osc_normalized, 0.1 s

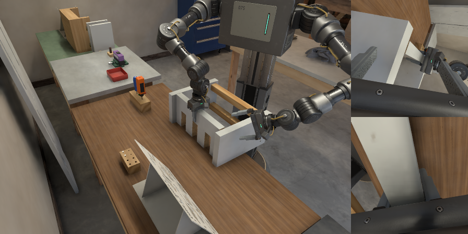R 456 -92 141, 0 0 -100, 92 -38 0, 35. L 523 156 241, 16 -88 -45, -3 -46 89, 110. Base. Camera 1399 450 937, -65 -48 -59, -59 81 -1

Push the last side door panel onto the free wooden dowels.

[0.000, 0.000, 0.000, 0.000, 0.000, 0.000, 1.00, 0.043, 0.010, -0.035, -0.132, 0.000, 0.046, -0.99, 0.000, 0.000, 0.000]
